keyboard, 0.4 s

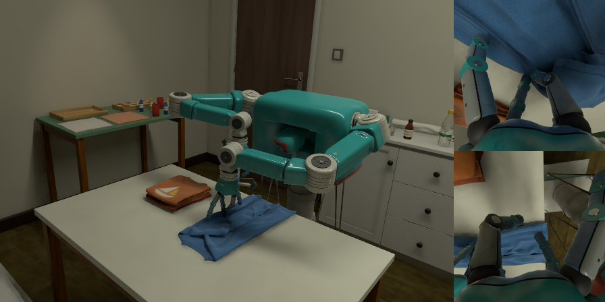R 63 560 1331, 0 100 0, 100 0 -7, 28, tips 0 -21 122, 94 0 110, 0 21 122, -93 0 112. L 13 615 1139, -7 100 7, 69 10 -72, 0, tips 0 8 126, 75 0 122, 0 -5 127, -75 0 122. Base. Camera 655, 1 33 94, 100 -3 0

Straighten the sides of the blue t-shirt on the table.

R> d16 f6 s1 e14 z5 thumb 0 -4 2 index 1 0 0 middle 0 6 3 L> d2 r4 s2
